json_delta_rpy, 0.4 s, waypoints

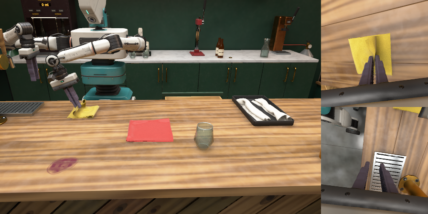R 336 -305 1081, 0 0 -100, 100 7 0, 30. L 435 -49 961, -2 33 -94, 7 -94 -33, 7. Base. Camera 1569 420 1463, -91 -2 -40, -3 100 1

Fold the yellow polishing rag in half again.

{"right": {"position": {"x": -0.1, "y": 0.0, "z": 0.0}}, "left": {"position": {"x": 0.5, "y": -3.3, "z": -7.4}, "rotation": {"roll": 0.7, "pitch": -0.3, "yaw": 0.1}, "grip": 0.06}, "base": {"forward": -0.1, "left": 0.0, "turn_left": 0.0}}
